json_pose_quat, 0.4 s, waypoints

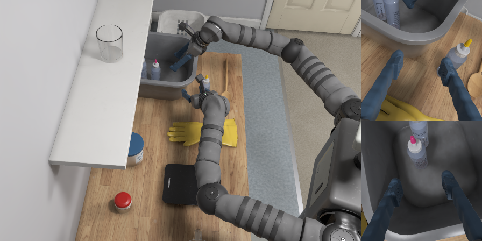R 750 -378 175, 56 9 -83, 15 -99 0, 66. L 630 -263 152, 52 -63 -58, -77 -63 0, 60. Camera 368 724 1317, 18 -57 -80, -93 -36 5
{"right": {"position": [0.750, -0.378, 0.175], "rotation": [0.022, -0.953, -0.073, -0.293], "gripper": 0.066}, "left": {"position": [0.630, -0.263, 0.152], "rotation": [0.197, 0.803, -0.379, 0.416], "gripper": 0.060}}

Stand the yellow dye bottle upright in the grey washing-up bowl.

{"right": {"position": [0.679, -0.370, 0.199], "rotation": [0.023, -0.953, -0.073, -0.294]}, "left": {"position": [0.695, -0.230, 0.234], "rotation": [0.214, 0.788, -0.401, 0.416], "gripper": 0.066}}
